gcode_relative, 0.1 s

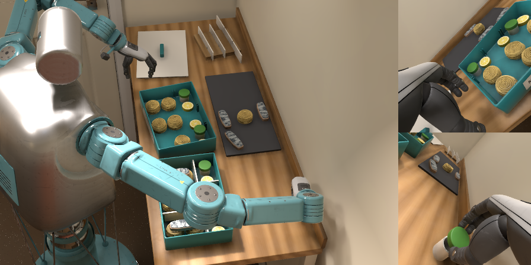R 475 -585 71, 19 15 -97, 72 65 24, 36, tips 15 22 124, 21 73 125, 4 73 125. L 458 140 118, 0 0 -100, -83 56 0, 63, tips 15 -8 125, 21 -86 125, 4 -86 125. Base. Camera -418 -1138 1386, 47 52 -71, 74 -67 0

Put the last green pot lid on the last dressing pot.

T1 G91 G1 X0.1 Y0.0 Z-2.5 A0.0 B0.0 C0.0 S20.9
T2 G91 G1 X0.0 Y0.0 Z0.0 A0.0 B0.0 C0.0 S63.5
